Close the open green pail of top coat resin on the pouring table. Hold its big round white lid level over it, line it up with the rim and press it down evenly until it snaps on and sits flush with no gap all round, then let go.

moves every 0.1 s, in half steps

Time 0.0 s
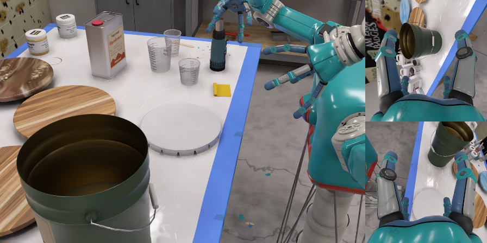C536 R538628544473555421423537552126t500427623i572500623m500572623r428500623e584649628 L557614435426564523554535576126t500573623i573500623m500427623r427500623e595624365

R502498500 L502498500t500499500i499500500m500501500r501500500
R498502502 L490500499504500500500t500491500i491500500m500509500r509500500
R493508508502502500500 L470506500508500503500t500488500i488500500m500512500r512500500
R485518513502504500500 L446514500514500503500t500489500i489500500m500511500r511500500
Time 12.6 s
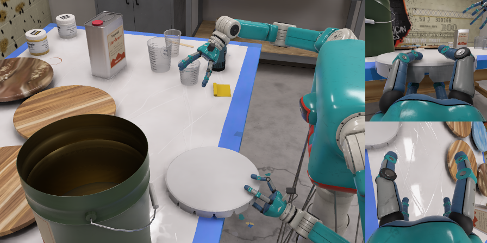C536 R511689578441567455444507583126t500427623i572500623m500572623r427500623e602677638 L553734481415462537553434554031t500539623i519500623m500494624r492500625e630729401

Lt500496500r504500498
Lt500495500m500502499
Lt500495500m500501499
hold
Lt500495500
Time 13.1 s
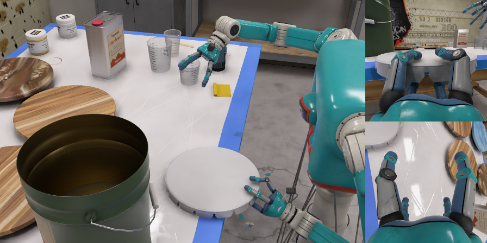C536 R511689578441567455444507583126t500427623i572500623m500572623r427500623e602677638 L553735481415462537553434554025t500531623i521500623m500493624r493500625e630729401

Lt500495500
Lt500495500m500501499
Lt500495500
Lt500495500
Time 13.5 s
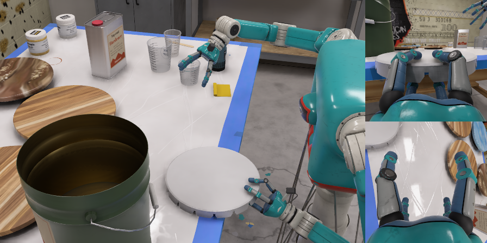C536 R511689578441567455444507583126t500427623i572500623m500572623r427500623e602677638 L553735481415462537553434554020t500525623i521500623m500492624r493500625e630729401

Lt500495500m500501499
Lt500495500
Lt500495500m500501499
Lt500497499i496500498m500504497r506500496
Lt500485492i477500488m500522484r524500482
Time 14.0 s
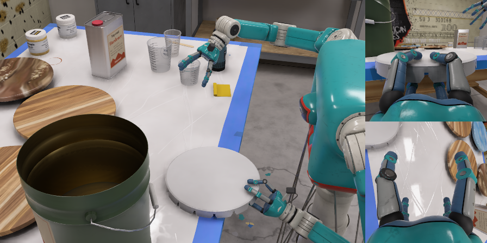C536 R511689578441567455444507583126t500427623i572500623m500572623r427500623e602677638 L553734481415462537553434554013t500519623i519500622m500493623r494500624e630729402

Lt500475483i465500474m500534468r536500465
R500496500 L500498498t500481488i474500483m500528477r531500474
R502488500e500490500 L500486498t500481488i472500481m500530474r534500470e502490502
R502474500e500482498 L500470500t500479486i470500477m500534469r537500464e500476502
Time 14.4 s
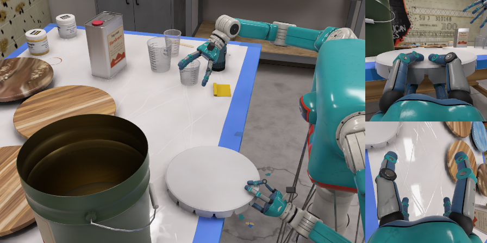C536 R511688579441567455444507583126t500427623i572500623m500572623r427500623e602676638 L553733481415464537552434554008t500516621i515500621m500494622r495500623e631728401

R502460500e500474494 L500458500t500476483i466500472m500536463r539500458e496464502
R502454500e498470494 L500448500t500474481i464500468m500539458r541500452e496460500
R500444498e496464496 L500440500e498458498
R500450498e496464496 L500446500502498504500e498460500
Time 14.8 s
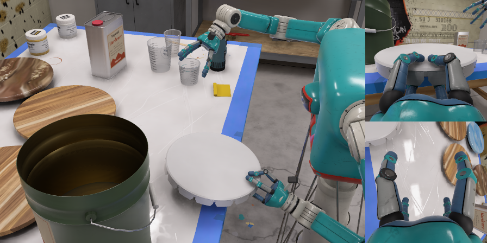C536 R511677578441567455444507583126t500427623i572500623m500572623r427500623e601669637 L553722481415463537552434554005t500513620i513500620m500495622r495500623e631719401

R502454500e500466496 L502454500t500476482i466500469e496460502
R502454500e500464496 L502454500e496458500
R502454500e500462498 L500452500e496458498
R502456500e500464498 L500454500t500477483i466500470m500539456r541500451e496460498
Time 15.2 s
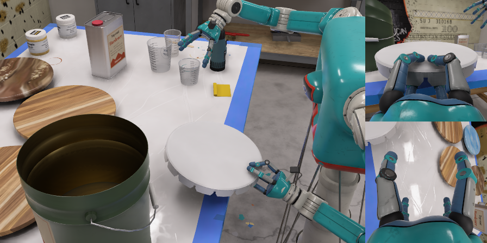C536 R511669579441567455444507583126t500427623i572500623m500572623r427500623e601661636 L553714481415463537552434554005t500513620i513500620m500495622r495500623e631710401

R502460500e500468496 L500458500e496462500
R500460500e498466496 L502458500e496460500
R500456500e498464498 L502454500e496458498
R502456500e500464498 L500454500e496458498
